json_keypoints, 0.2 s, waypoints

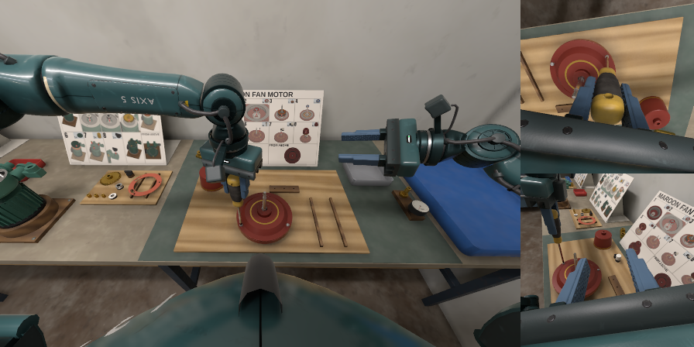R 443 -191 1091, 38 88 -28, 90 -29 32, 50. L 386 56 1012, 0 0 -100, 35 93 0, 32. Base. Head 0 45. Camera 110 0 1336, 71 0 -70, 0 -100 0
{"right": {"points": [396.6, -296.1, 1124.9, 411.1, -180.4, 1079.9, 474.0, -200.7, 1101.9]}, "left": {"points": [385.8, 55.5, 1131.7, 395.3, 80.4, 1011.8, 376.7, 31.4, 1011.6]}, "base": [0.0, 0.0, 0.000], "head": [0.001, 0.779]}

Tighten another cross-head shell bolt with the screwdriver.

{"right": {"points": [397.1, -296.0, 1124.8, 411.5, -180.3, 1079.8, 474.5, -200.6, 1101.8]}, "left": {"points": [386.8, 56.4, 1132.7, 396.7, 73.0, 1012.7, 375.6, 40.8, 1012.7]}, "base": [-0.1, 0.0, 0.000]}
